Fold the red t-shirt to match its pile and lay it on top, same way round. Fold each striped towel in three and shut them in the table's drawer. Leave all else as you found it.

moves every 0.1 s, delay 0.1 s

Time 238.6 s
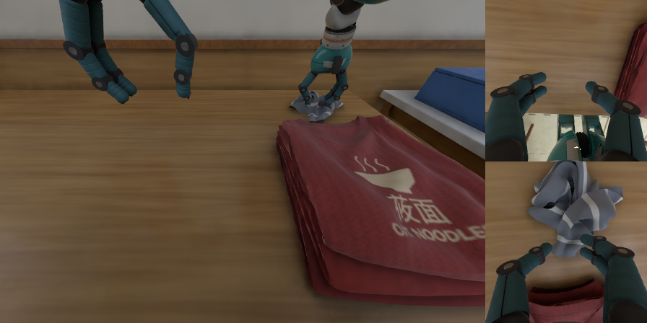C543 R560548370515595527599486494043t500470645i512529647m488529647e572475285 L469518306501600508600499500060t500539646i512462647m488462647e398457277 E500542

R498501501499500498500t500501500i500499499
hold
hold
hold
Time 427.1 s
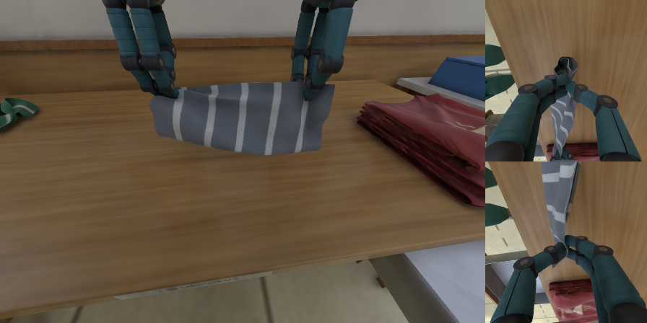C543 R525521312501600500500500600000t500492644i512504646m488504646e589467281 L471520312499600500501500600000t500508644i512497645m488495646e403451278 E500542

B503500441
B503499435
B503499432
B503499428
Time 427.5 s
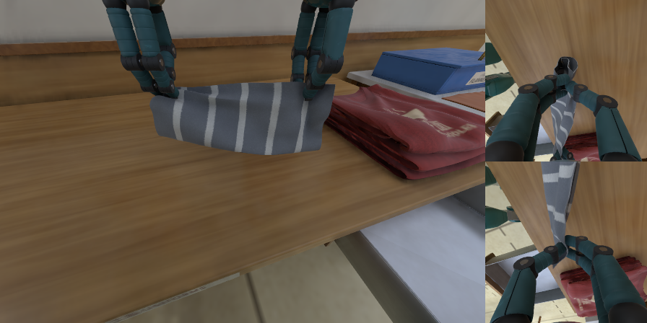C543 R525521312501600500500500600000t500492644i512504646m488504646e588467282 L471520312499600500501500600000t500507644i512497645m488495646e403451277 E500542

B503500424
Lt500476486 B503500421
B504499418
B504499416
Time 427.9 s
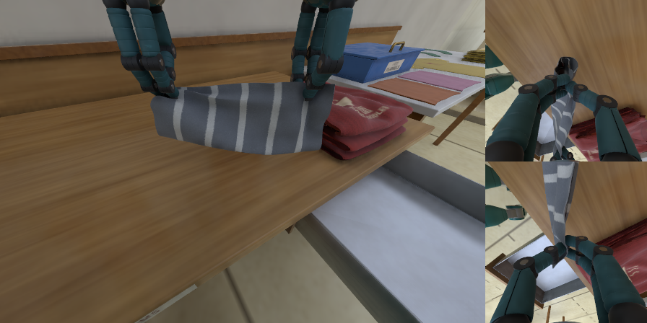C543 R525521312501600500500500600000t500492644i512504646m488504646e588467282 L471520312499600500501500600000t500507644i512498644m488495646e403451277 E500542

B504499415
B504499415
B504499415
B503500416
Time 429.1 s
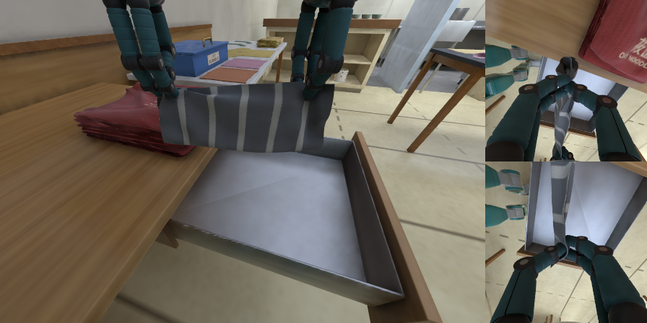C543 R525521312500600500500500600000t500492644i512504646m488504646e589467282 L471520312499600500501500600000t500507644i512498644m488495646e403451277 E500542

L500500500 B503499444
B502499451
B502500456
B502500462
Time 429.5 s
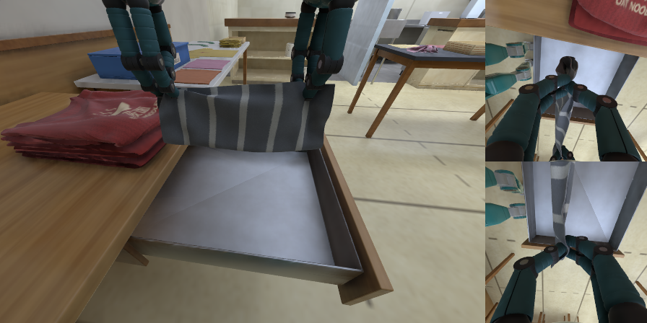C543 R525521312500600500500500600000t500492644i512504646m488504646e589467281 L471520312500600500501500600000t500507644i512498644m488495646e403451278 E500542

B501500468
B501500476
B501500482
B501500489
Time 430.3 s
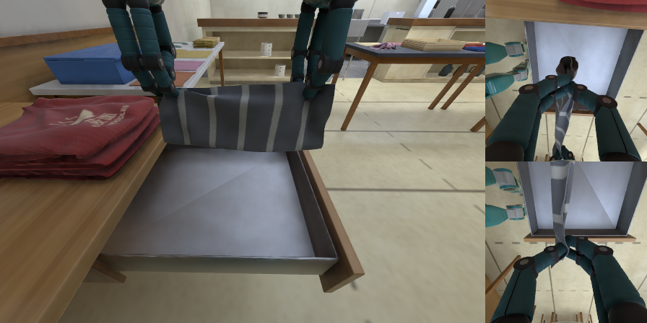C543 R525521312501600500500500600000t500492644i512504646m488504646e591467280 L471520312500600500501500600000t500507644i512498644m488495646e404451279 E500542

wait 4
E501502
E501518
E500541
E500557
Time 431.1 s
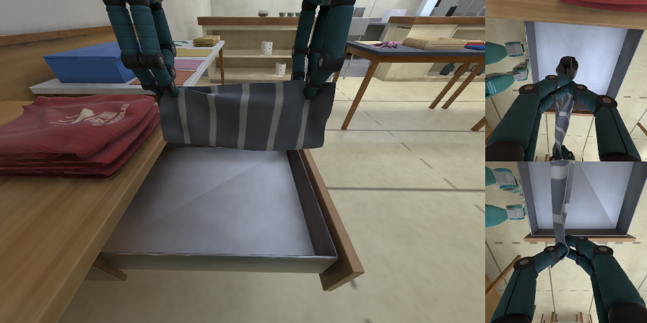C544 R525520312501600500501500600000t500492644i512504646m488504646e591466280 L471519312500600500501500600000t500507644i512498644m488495646e405451280 E500543

E500552
hold
hold
hold
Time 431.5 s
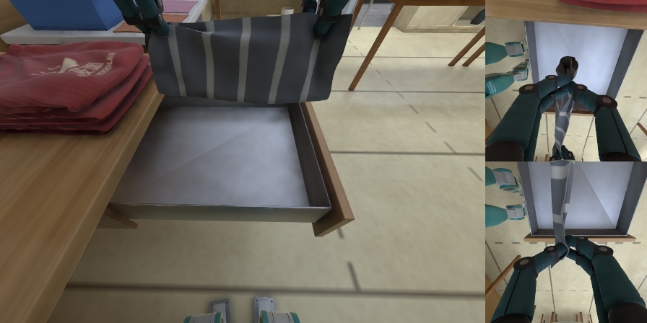C556 R525516315501600500500500600000t500492644i512504646m488504646e591462283 L471515315500600500501500600000t500507644i512498644m488495646e405447282 E500555

hold
hold
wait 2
R500506493 L500506493
R500514486 L499514486
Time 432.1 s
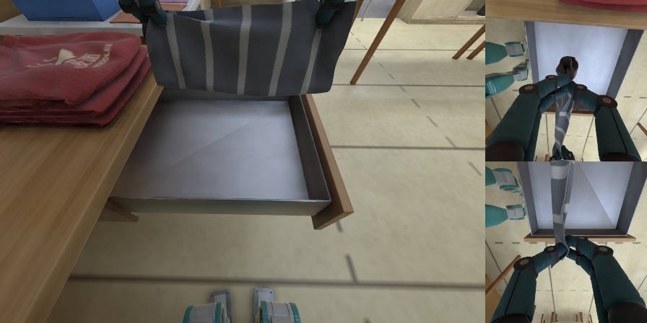C557 R525516315501600500501500600000t500492644i512504646m488504646e591462283 L471515315500600500501500600000t500507644i512498644m488495646e405446283 E500556

R499520481500501500500 L499521481
R499523479 L499523479
R499526478 L499526477500501500500
R499528477500501501500 L499528477
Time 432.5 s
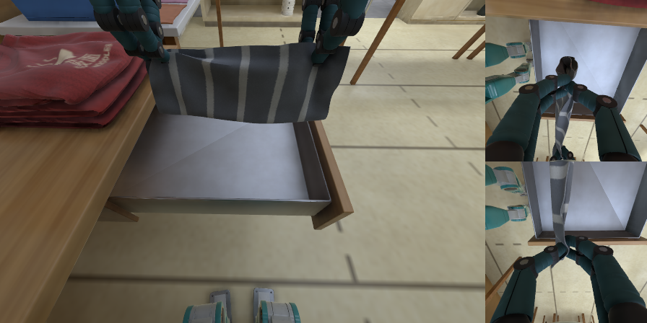C557 R524525306501600500501500600000t500492644i512504646m488504646e593466281 L471524307500600500501500600000t500507644i512498644m488495646e402450282 E500556

R499530477 L499530477
R500532478 L499531478
R500532479 L499532479
R499534480500501501500 L500534479
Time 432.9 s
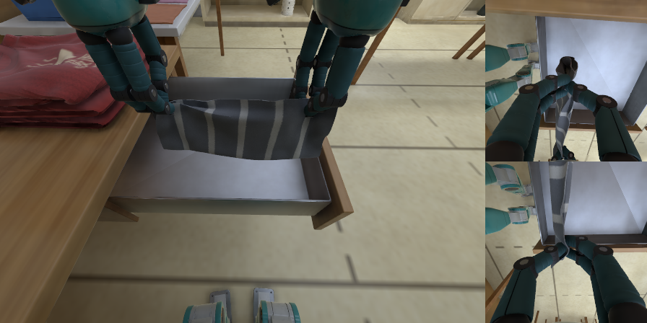C557 R524538297500600500502500600000t500492644i512504646m488504646e595474279 L470537297500600500502500600000t500507644i512498644m488495646e400456281 E500556

R499534481 L500534481
R500535482 L500535482e502519500
R500533486 L500534486
R500532490 L500532490
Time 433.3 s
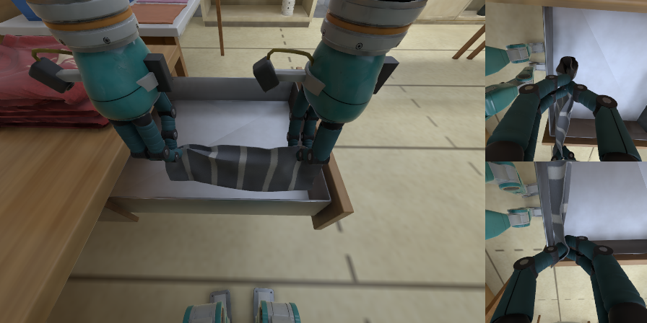C557 R524553289500600500503500600000t500492644i512504646m488504646e596483276 L470552289500600500502500600000t500507644i512498644m488495646e401465281 E500556

R499531494 L500531494
R499529498 L500529498
R499526501 L500526500
R500524502 L500524502
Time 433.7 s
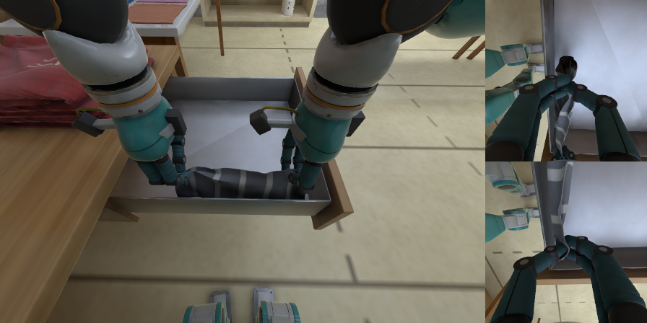C557 R523566287500600500503500600000t500492644i512504646m488504646e594490274 L470565287500600500502500600000t500507644i512498644m488495646e402474281 E500556

R500519507 L500520507
R500517511 L500517511
R500516515 L500516515e507506502
R500515517 L500515517
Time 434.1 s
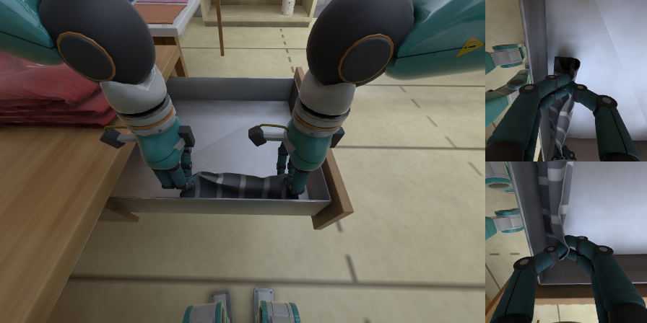C557 R524575290500600500503500600000t500492644i512504646m488504646e592494273 L470574291500600500502500600000t500507644i512498644m488495646e405480281 E500556

R500515519 L501514518
R500514519 L500514518
R499513518 L501514518
R499511516 L501512517
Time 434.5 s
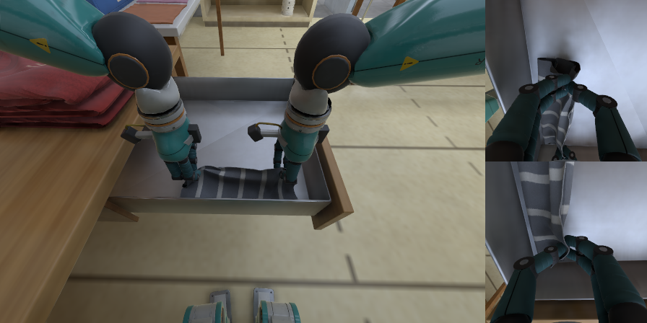C557 R524581298500600500503500600000t500492644i512504646m488504646e589496274 L470580298500600500502500600000t500507644i512498644m488495646e408483281 E500556

R500510515 L500510514
R500509512 L500509511
R500507510 L500508509
R500506508 L500507509
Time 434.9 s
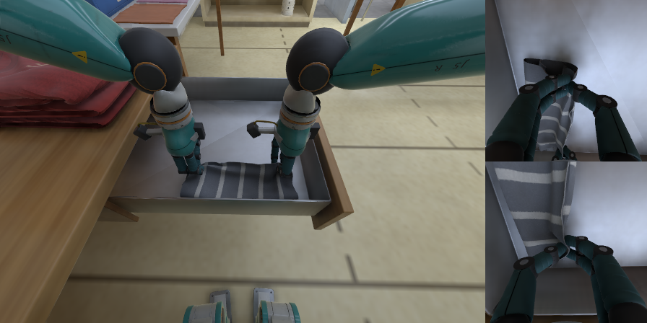C557 R524585304500600500503500600000t500492644i512504646m488504646e586498274 L470584304500600500502500600000t500507644i512498644m488495646e411486282 E500556

R500505507 L500505508
R500505506 L500504506
R500504505 L501504504
R500503504 L501503503
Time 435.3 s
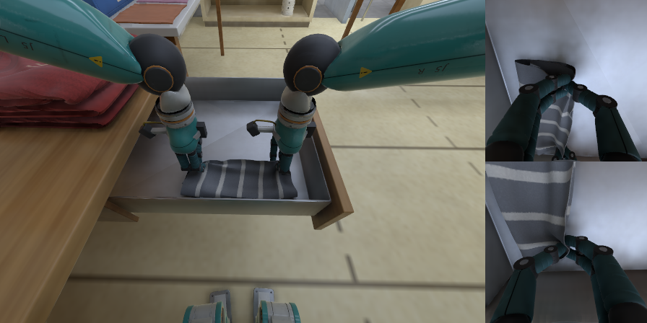C557 R524588307500600500503500600000t500492644i512504646m488504646e584499275 L470587307500600500502500600000t500507644i512498644m488495646e413488282 E500556

L500502502
hold
L500500500
hold
hold
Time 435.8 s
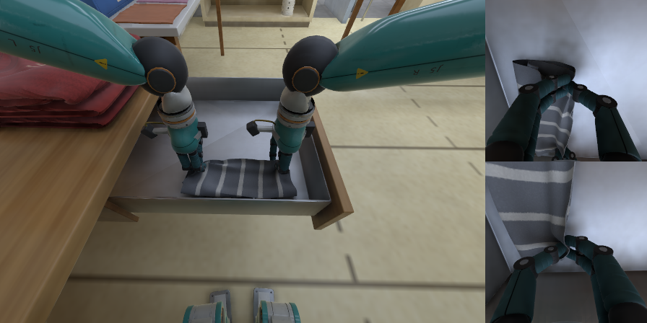C557 R524588307500600500503500600000t500492644i512504646m488504646e583499275 L470587308500600500502500600000t500507644i512498644m488495646e414488282 E500556

hold
hold
L499499500
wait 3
R500501501 L500501501
R500503503 L501502502
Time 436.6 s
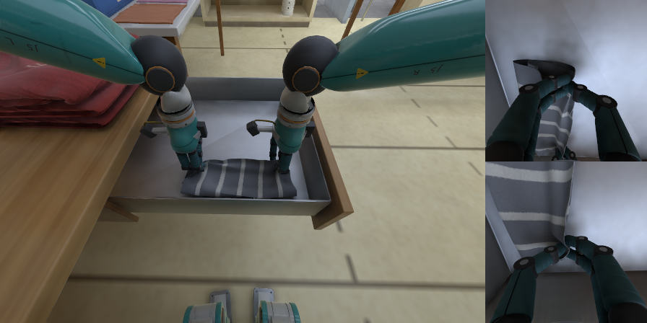C557 R524588307500600500503500600000t500492644i512504646m488504646e583499275 L470587308500600500502500600000t500507644i512498644m488495646e413488282 E500556

R499504504 L501503503
R500504504 L500504504
R500503503 L500504504500500499500
R500503503 L500504503
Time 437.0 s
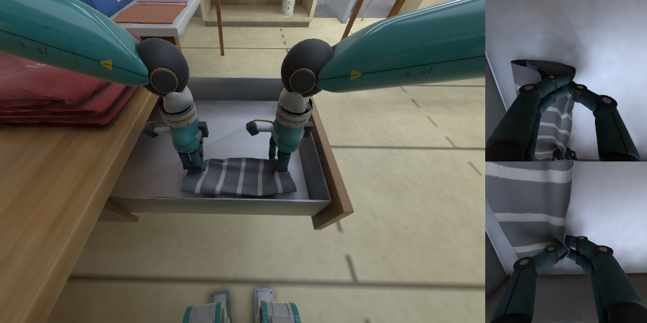C557 R524590309500600500503500600000t500492644i512504646m488504646e582500275 L470588309500600500502500600000t500507644i512498644m488495646e414489282 E500556

R500504502 L500505502
R500500500 L500500500
R500499499 L499499499
hold
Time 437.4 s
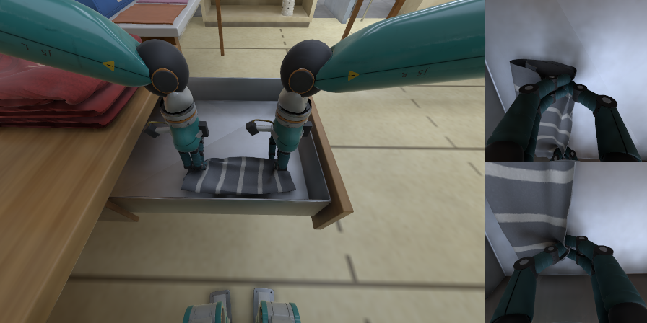C557 R524590309500600500503500600000t500492644i512504646m488504646e581500275 L471589310501600500502500600000t500506644i512498644m488495646e415489281 E500556

hold
hold
L500500500
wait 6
R500501500
L500501500
hold
hold
hold
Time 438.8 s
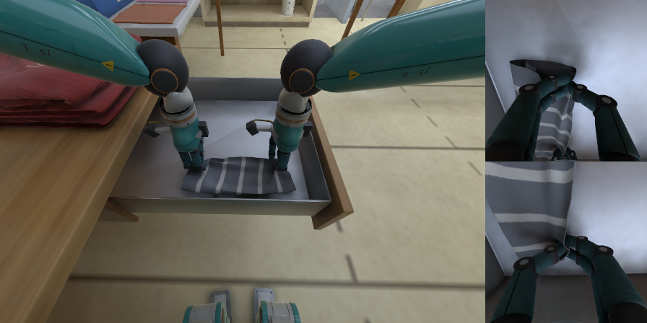C557 R524590309500600500503500600000t500492644i512504646m488504646e581500275 L471589310501600500502500600000t500506644i512498644m488495646e414489281 E500556

Rt500517490i500486492m500485492 Lt500483489i500509494m500514492
R500501502t500501498i500502498m500502498 L500501502t500500497i500494500m500498498
R500501503t500485501i500518500m500518500 L500501503t500516501i500479502m500483500
R500500503t500480502i500521500m500521500 L500500503t500521502i500476503m500479501
R500500503t500479503i500521501m500521501 L500500503t500522502i500478502m500479501
R500500503t500490501i500511500m500511500 L500500503t500511501i500489501m500489501
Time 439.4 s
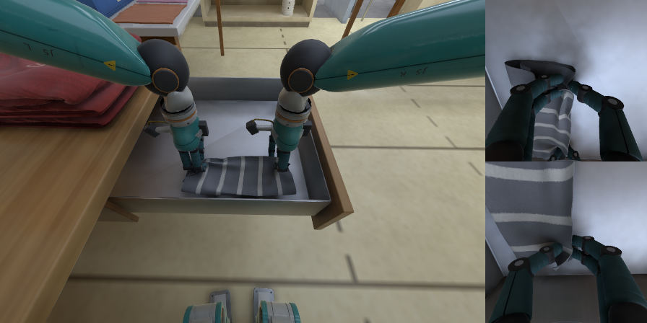C557 R524590310500600500503500600017t500482644i512516646m488516646e581500275 L470589310501600500502500600017t500518644i512484646m488484646e415489281 E500556

R500500503i500504500m500504500 L500500503t500503500m500497500
R500500503 L500500502i500498500
R500500503m500499500 L500500502i500499500
R500501503 L500501503
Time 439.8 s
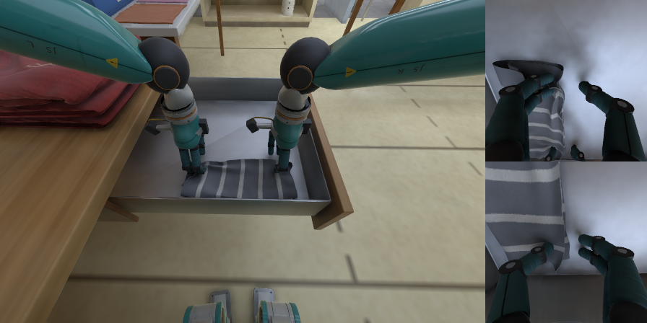C557 R524590312500600500503500600038t500472645i512527646m488527646e580500276 L470589312501600500503500600038t500528645i512473647m488473646e415489282 E500556

R500501503t500501500 L500501503
R500501503 L500501503
R500501503 L500501503i500501500
R500501503 L500501503
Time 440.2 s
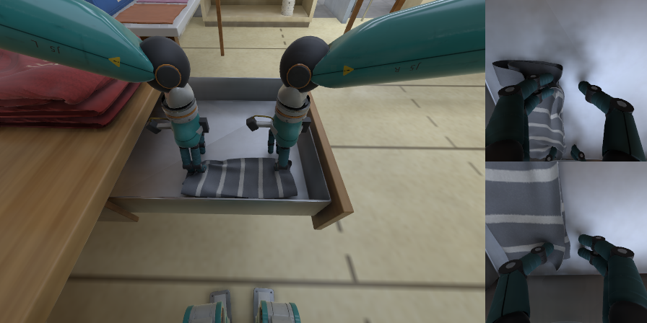C557 R524590313500600500503500600037t500472645i512527646m488526646e580500276 L470589313501600500502500600038t500528645i512473646m488473646e416490282 E500556

hold
Li500501500m500501500
L500501501m500501501
Li500501500
Lm500501501
Li500501500
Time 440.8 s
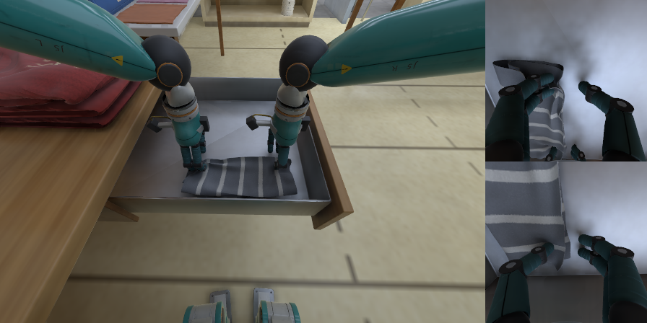C557 R524590313500600500503500600037t500473645i512527646m488526646e579500276 L471589314501600500503500600037t500528645i512474646m488474647e416490282 E500556

R500499500 L500499501
R500497500t500501500 L500498501
R500497501 L500498502
R500498502 L500498503
R500500503 L500499505m500500499
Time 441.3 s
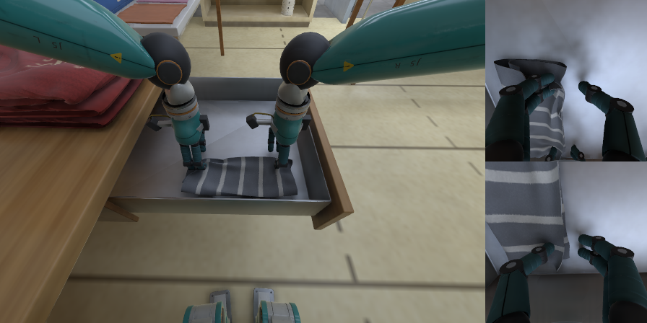C557 R524589314500600500503500600036t500473645i512527646m488526646e580499276 L471588314500600500503500600036t500528645i512474646m488474647e416489282 E500556

R499500505 L500500507
R499500506t500499500 L500500509
R500500507 L500500510
R500500507 L500500509
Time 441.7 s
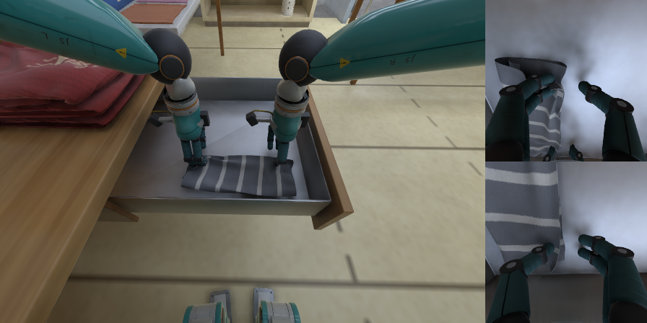C557 R524589316500600500503500600036t500473645i512527646m488526646e579499277 L471588317501600500502500600036t500528645i512474646m488474646e417489282 E500556

R500500506 L501500508
R500500505 L501500507
R500500504 L500500506
R499501502 L500501503
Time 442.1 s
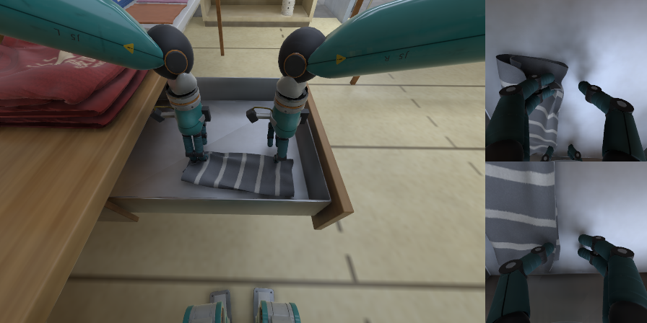C557 R524589318500600500503500600037t500473645i512527646m488526646e577499277 L471588321501600500502500600036t500528645i512474646m488474646e420490283 E500556

R500502500 L500502501
R500503500 L500504500
R501503500
R500499500 L500499499
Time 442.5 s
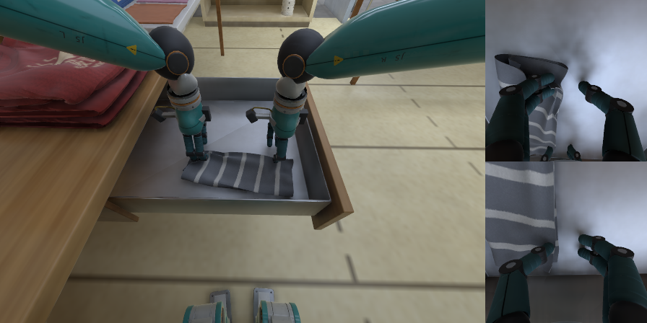C557 R524590319500600500503500600037t500472645i512527646m488526646e576499277 L471589321500600500503500600036t500528645i512474646m488474646e420491283 E500556

R501493500 L500493499500500501500
R501485500 L500485500
R500479500 L500479501
R500478499 L499478500
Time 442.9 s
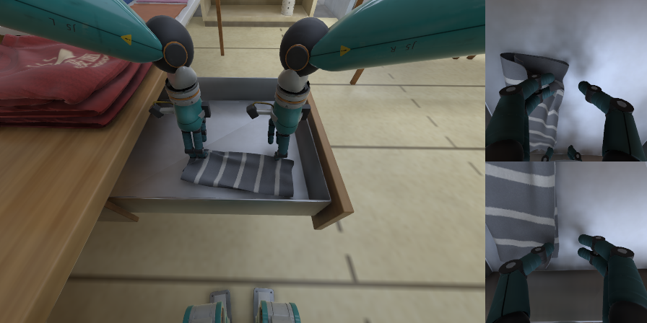C557 R524585319500600500503500600037t500473645i512527646m488526646e578497278 L471584321500600500503500600036t500528645i512474646m488474646e419488283 E500556

R500479499 L500479499
R501479500 L500479500
R501479500 L501478500
R501478499 L501478499
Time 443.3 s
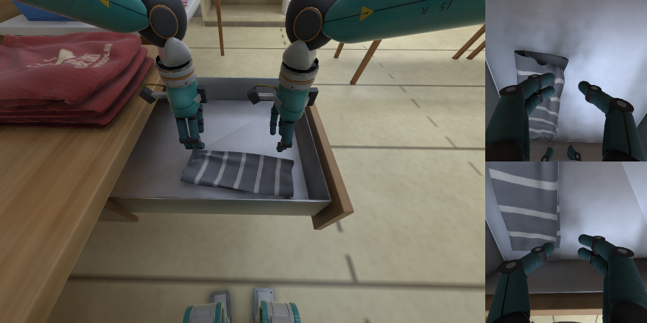C557 R524576318500600501503499600037t500473645i512527646m488526646e581492279 L471575321500600500502500600036t500528645i512474646m488474646e416483284 E500556

R501477499 L501477499
R501477498 L501477499
R501476499 L501476499
R501476498 L501477498
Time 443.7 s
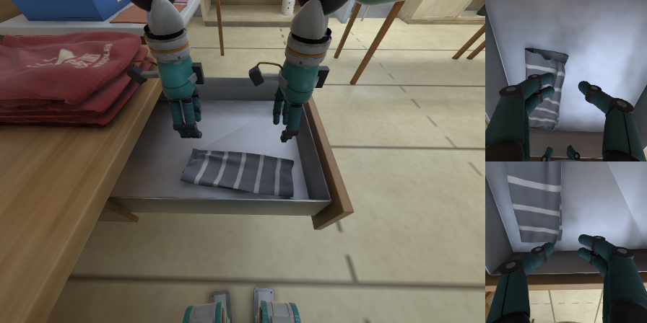C557 R525566318500600501503499600036t500473645i512527646m488526646e585487280 L471565321500600500502500600036t500528645i512474646m488474646e413477285 E500556

R502476498 L501476498
R502474498 L502475497
R502473498 L502473498
R502473498 L502473498
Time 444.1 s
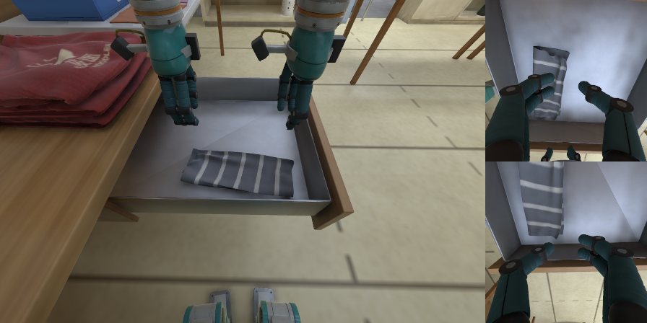C557 R525555317500600501503499600036t500473645i512527646m488526646e588481281 L472554320500600500502500600036t500528645i512474646m488474646e411471285 E500556

R502472498 L502473497
R502472498 L502473496e497481500
R502471498 L502471497
R503470497 L502470497
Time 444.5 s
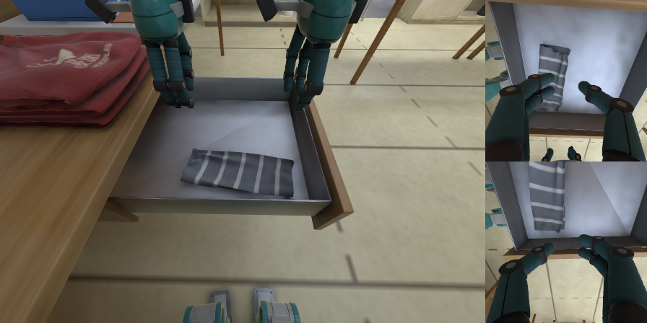C557 R526543316499600501503499600036t500473645i512527646m488526646e590475281 L473542318500600500502500600036t500528645i512474646m488474646e409463285 E500556

R502470497 L503471497
R502469497 L503469497
R502468498 L503469496
R502477498 L502478497
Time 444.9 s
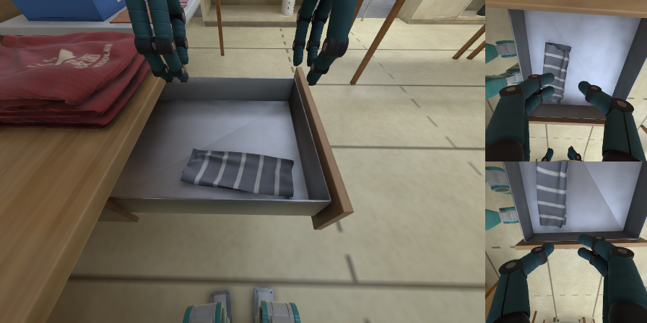C557 R527529315499600501503499600036t500473645i512527646m488526646e593468281 L474529317500600500502500600036t500528645i512474646m488474646e408456285 E500556

R501490499 L501490499
L500499500
hold
hold
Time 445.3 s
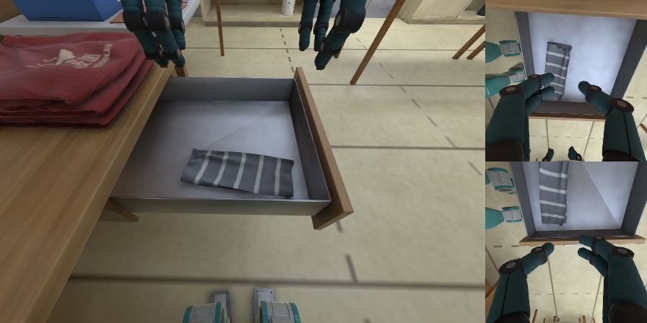C557 R527525315499600500503500600036t500473645i512527646m488526646e593465281 L474525316500600500502500600036t500528645i512474646m488474646e408453285 E500556

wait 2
B499501504
B497503511
B495505518
B493507524
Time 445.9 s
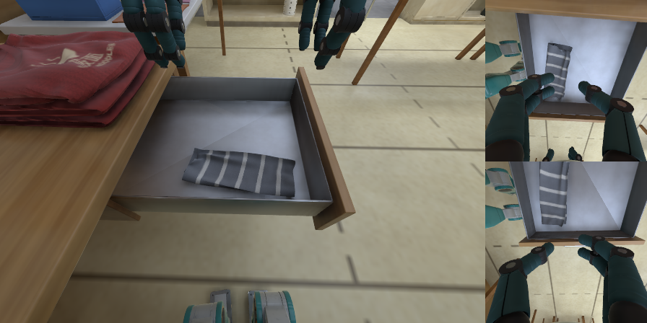C557 R527525315499600500503500600036t500473645i512527646m488526646e593465281 L474525316500600500502500600036t500528645i512474646m488474646e408453285 E500556

B492509530
B490511537
B488512544
B486513549
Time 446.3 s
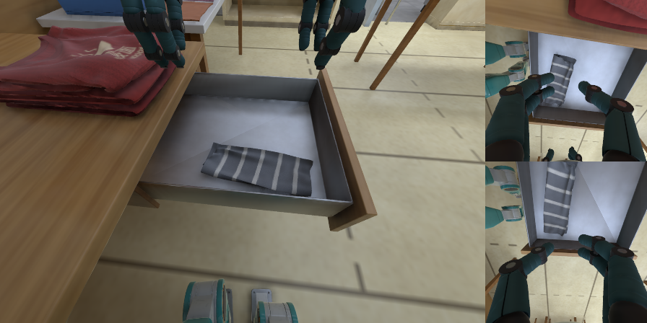C557 R527525315499600500503500600036t500473645i512527646m488526646e593465281 L474525316500600500502500600036t500528645i512474646m488474646e408453285 E500556

B485515554
B484516559
B482517564
B480519569
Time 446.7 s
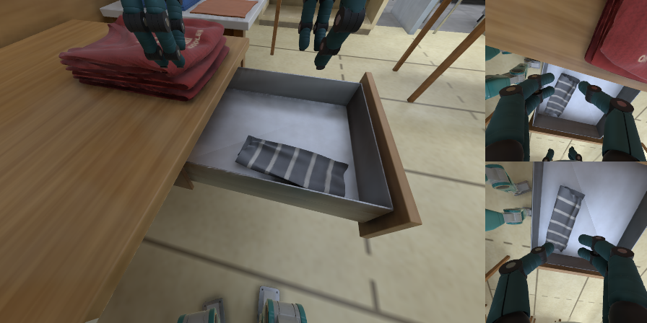C557 R527525315499600500503500600036t500473645i512527646m488526646e593465281 L474525316500600500502500600036t500528645i512474646m488474646e408453285 E500556

B479520573
B479520575
B478521578
B477522582
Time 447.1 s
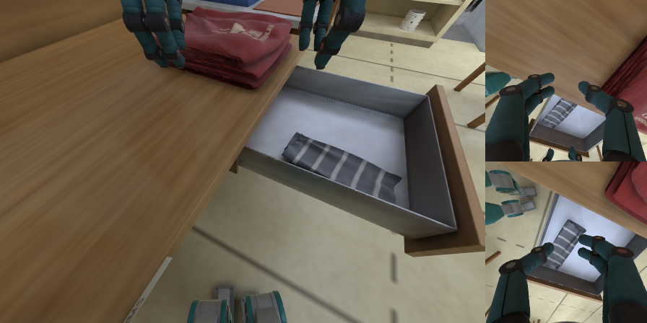C557 R527525315499600500503500600036t500473645i512527646m488526646e594465281 L474525316500600500502500600036t500528645i512474646m488474646e408453285 E500556

B476522583
B476522584
B476522585
B475523586
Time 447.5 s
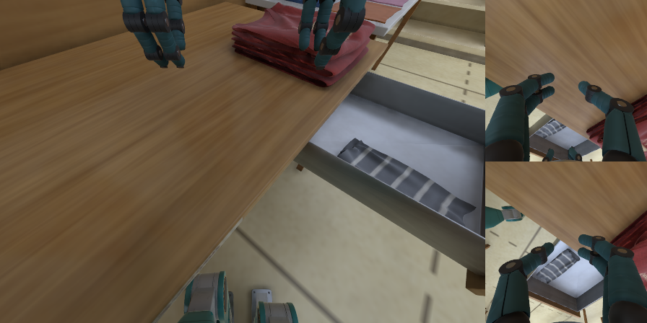C557 R527525315499600500503500600036t500473645i512527646m488526646e593465281 L474525316500600500502500600036t500528645i512474646m488474646e408453285 E500556

B475523586
B476523585
B477522583
R501500500500500500500 B477521581
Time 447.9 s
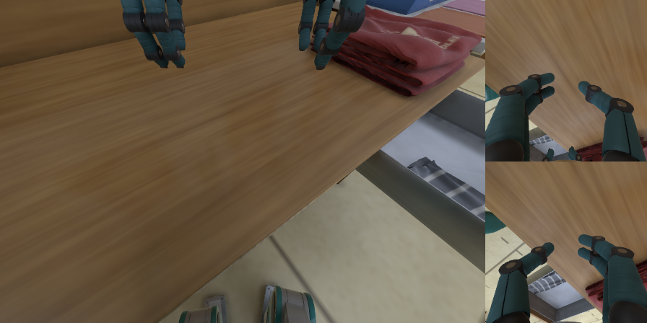C557 R527525315499600500503500600036t500473645i512527646m488526646e594465281 L474525316500600500502500600036t500528645i512474646m488474646e408453285 E500556

B478521578
B478521576
B479520574
B480518570
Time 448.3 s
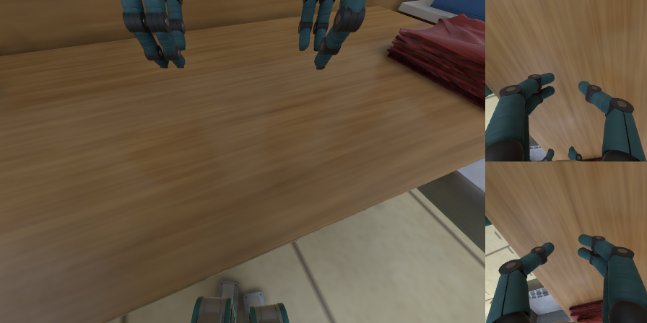C557 R527525315500600500503500600036t500473645i512527646m488526646e593465281 L474525316500600500502500600036t500528645i512474646m488474646e408453285 E500556

B482517565
B483516560
B485515555
B486514550
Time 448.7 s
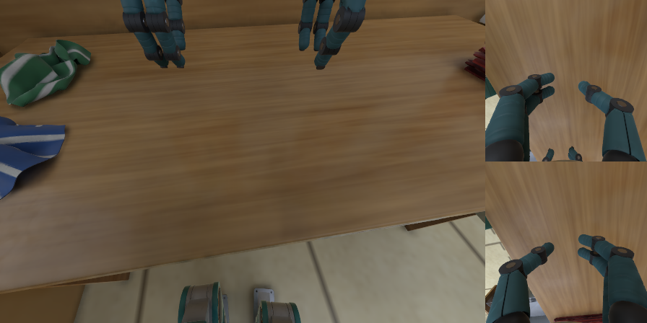C557 R527525315500600500503500600036t500473645i512527646m488526646e593465281 L474525316500600500502500600036t500528645i512474646m488474646e408453285 E500556

B488513544
B490511538
B491509532
B493507526
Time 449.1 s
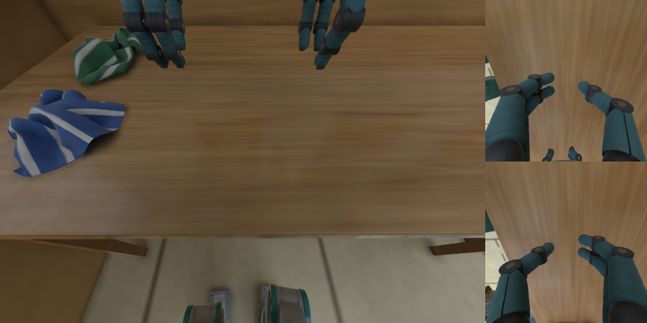C557 R527525315500600500503500600036t500473645i512527646m488526646e593465282 L474525316500600500502500600036t500528645i512474646m488474646e408453285 E500556

B495505520
B497503512
B498502505
R501501500
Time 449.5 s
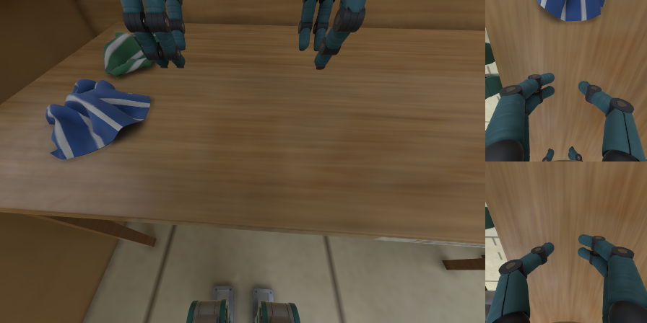C557 R527525315500600500503500600036t500473645i512527646m488526646e593465281 L474525316500600500502500600036t500528645i512474646m488474646e408453285 E500556

hold
hold
hold
E505496
E526485
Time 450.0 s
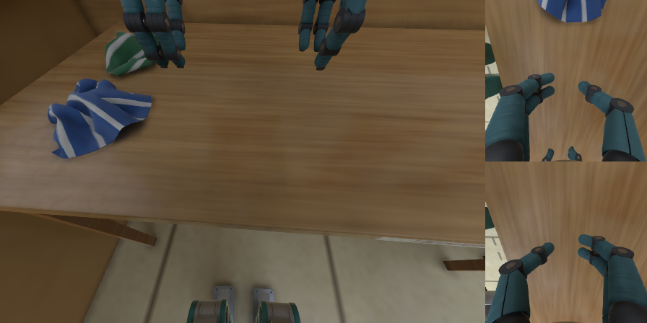C557 R527525315499600500503500600036t500473645i512527646m488526646e593465281 L474525316500600500502500600036t500528645i512474646m488474646e408453285 E500556

E557467
E584452
E596445
E584452
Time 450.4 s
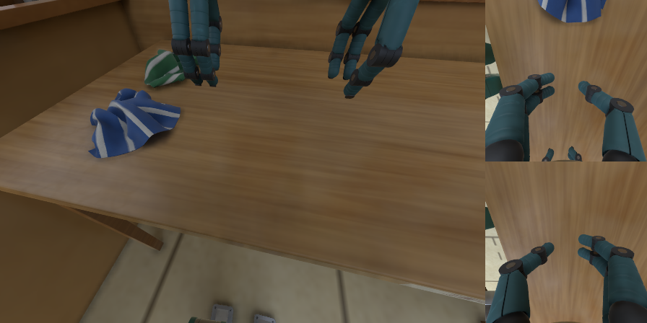C551 R542527306499600500522500598036t500473645i512527646m488526646e601467261 L491527318500600500521500598036t500528645i512474646m488474646e420455299 E511550

E556468
hold
hold
hold
